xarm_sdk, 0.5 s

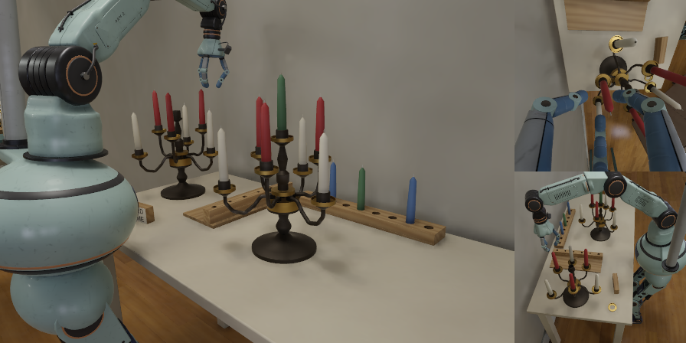R 560 261 1109, -10 5 -99, -87 48 11, 42, tips 0 -29 146, 25 15 147, -25 14 147. Base. Camera -286 -898 1172, 65 71 -26, 73 -68 -3
arm.set_servo_cartesian([560.0, 261.1, 1109.4, 173.9, -0.3, -118.6])
arm.set_gripper_position(252)
arm.move_thumb(0.0, -29.0, 146.4)
arm.move_index(25.3, 14.8, 146.9)
arm.move_middle(-24.9, 14.4, 146.7)
base.move(0.0, 0.0, 0.0)

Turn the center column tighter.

arm.set_servo_cartesian([466.5, 305.1, 1103.9, 179.0, 0.1, -102.9])
arm.move_thumb(0.0, -29.1, 146.4)
arm.move_index(25.1, 14.3, 146.5)
arm.move_middle(-25.0, 14.4, 146.7)
base.move(0.0, -0.1, 0.0)
